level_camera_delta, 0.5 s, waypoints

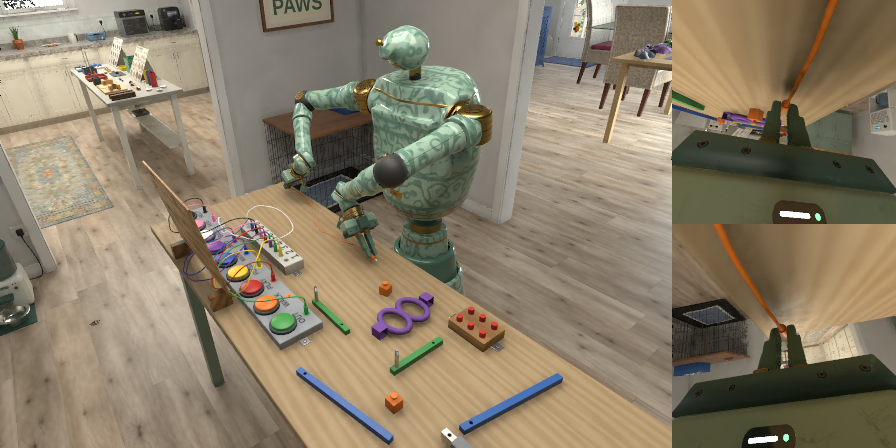R -254 802 1720, -44 72 54, -77 0 -64, 10. L 62 802 1180, 35 71 -61, 87 0 49, 11. Base. Camera 836, -3 50 86, 100 6 0

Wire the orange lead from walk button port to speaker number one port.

R507388446450537503490 L476394502514465547489 B500500500
